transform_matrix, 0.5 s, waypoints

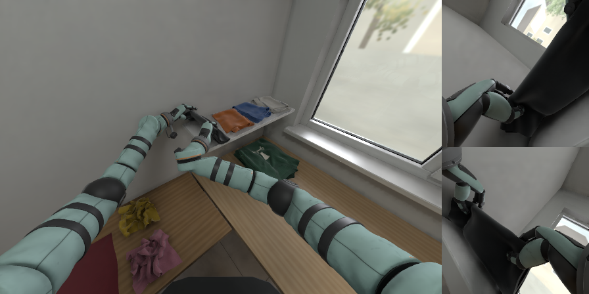R 587 35 1255, 75 -30 -59, 54 -22 81, 7, tips 17 39 102, 17 72 108, 2 45 107. L 723 140 1255, 63 -51 -59, -45 38 -81, 10, tips 16 -37 102, 18 -72 108, 2 -48 107. Base. Head 0 40. Camera 80 2 1597, 76 0 -65, 0 -100 0
right matrix: 0.371 0.544 0.753 0.587 0.929 -0.217 -0.301 0.035 -0.001 0.811 -0.586 1.255; gripper: 0.007; thumb: 0.017 0.039 0.102; index: 0.017 0.072 0.108; middle: 0.002 0.045 0.107
left matrix: -0.636 -0.451 0.626 0.723 -0.772 0.376 -0.513 0.140 -0.004 -0.809 -0.588 1.255; gripper: 0.010; thumb: 0.016 -0.037 0.102; index: 0.018 -0.072 0.108; middle: 0.002 -0.048 0.107
base: 0.000 0.000 0.000
head: 0.000 0.700

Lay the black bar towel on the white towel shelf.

right matrix: 0.365 0.509 0.780 0.581 0.931 -0.198 -0.306 0.042 -0.001 0.838 -0.546 1.234; gripper: 0.001; thumb: 0.015 0.049 0.097; middle: 0.004 0.035 0.102
left matrix: -0.636 -0.422 0.646 0.717 -0.771 0.348 -0.533 0.148 0.001 -0.837 -0.547 1.235; gripper: 0.000; thumb: 0.014 -0.049 0.097; index: 0.018 -0.073 0.108; middle: 0.004 -0.036 0.102
